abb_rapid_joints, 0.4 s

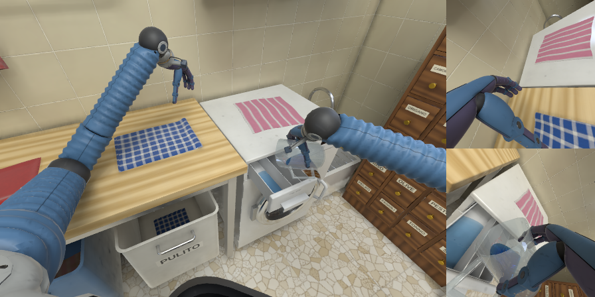R joints 74 35 -79 114 -139 79 -139, 704 -47 68, 14 -24 -96, 86 52 0, 96, tips 15 -11 142, 23 99 142, 6 100 142, -11 100 137. L joints 47 45 -16 103 46 -96 21, 765 451 206, 0 0 -100, -100 0 0, 116, tips 15 27 139, 23 -111 142, 6 -111 142, -11 -111 137. Torso joints 375. Camera 91 31 580, 71 26 -66, 34 -94 -1
T_ROB_R: MoveAbsJ [74.4,35.1,-79.2,113.5,-139.1,79.4,-138.5], vmax, fine, tool0;
T_ROB_R: g_MoveTo 96.0;
T_ROB_R: Set_thumb [15.1,-11.4,142.1];
T_ROB_R: Set_index [23.2,99.3,142.0];
T_ROB_R: Set_middle [6.4,99.9,142.2];
T_ROB_R: Set_ring [-10.5,99.9,137.2];
T_ROB_L: MoveAbsJ [47.4,45.1,-16.2,102.8,45.9,-95.9,20.6], vmax, fine, tool0;
T_ROB_L: g_MoveTo 116.2;
T_ROB_L: Set_thumb [15.1,26.8,138.8];
T_ROB_L: Set_index [23.1,-110.9,142.2];
T_ROB_L: Set_middle [6.0,-110.8,142.1];
T_ROB_L: Set_ring [-10.6,-111.5,137.5];
Set_torso [375.3];

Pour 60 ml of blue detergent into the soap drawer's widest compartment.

T_ROB_R: MoveAbsJ [76.5,33.0,-82.0,114.4,-143.7,84.5,-138.6], vmax, fine, tool0;
T_ROB_R: g_MoveTo 81.2;
T_ROB_R: Set_thumb [16.2,22.0,143.0];
T_ROB_R: Set_index [22.0,76.3,141.4];
T_ROB_R: Set_middle [6.3,86.9,141.4];
T_ROB_R: Set_ring [-10.5,94.9,137.3];
